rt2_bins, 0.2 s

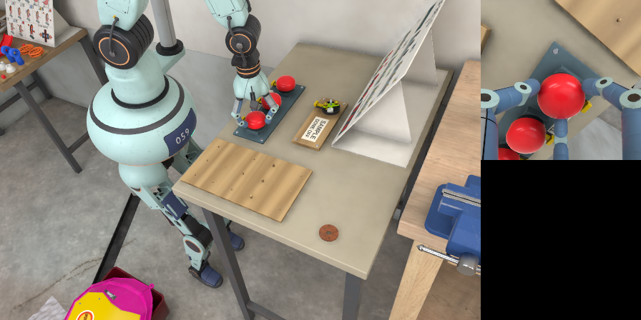R 283 80 44, -2 0 -100, -100 -8 2, 56, tips 0 -36 146, 31 18 146, -32 18 147. Base. Camera 750 -600 744, -44 54 -72, 86 49 -16

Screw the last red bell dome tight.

0 128 128 128 128 128 83 161 128 131 128 130 129 128 128 128 128 128 128 128
